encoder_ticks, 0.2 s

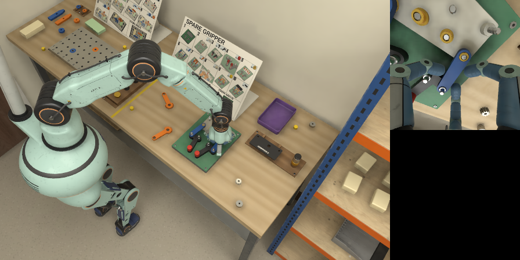R joints 49 50 85 11 40 28, 363 -441 24, 3 1 -100, 8 -100 0, 34, tips 0 -26 132, 20 13 132, -20 13 131. Torso joints 286. Base. Camera -306 -857 1322, 43 35 -83, 64 -77 0
2608,2619,3011,2173,2504,2364,34,0,-26,132,20,13,132,-20,13,131,286,0,0,2048

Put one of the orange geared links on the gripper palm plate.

2608,2619,3011,2173,2504,2364,37,0,-26,132,23,13,133,-23,13,133,286,0,0,2048
